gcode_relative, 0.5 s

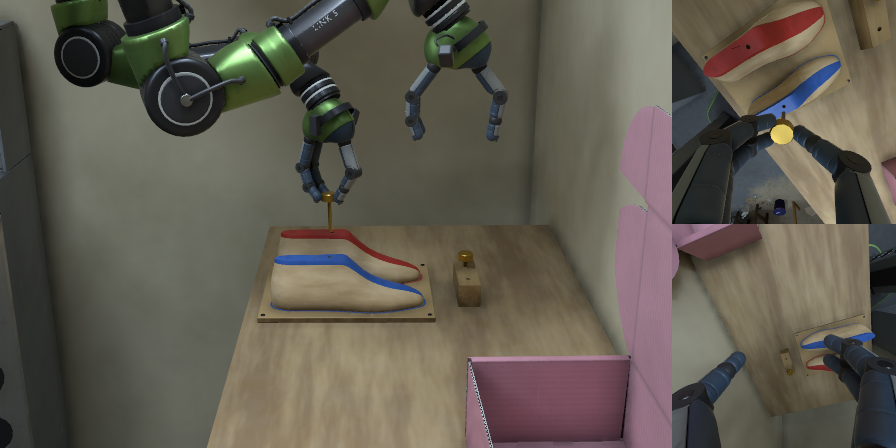R 542 -311 347, 0 0 -100, -81 58 0, 85, tips 0 -52 146, 12 51 147, -12 51 146. L 443 -85 201, -2 -4 -100, 52 -85 3, 17, tips 0 17 145, 12 -17 146, -12 -17 146. Base. Camera -95 -1432 669, 35 87 -34, 92 -38 -2

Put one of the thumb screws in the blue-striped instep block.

T1 G91 G1 X0.0 Y0.0 Z0.0 A0.0 B0.0 C0.0 S85.2
T2 G91 G1 X-3.0 Y-6.5 Z-21.7 A-0.6 B3.0 C-0.5 S2.5
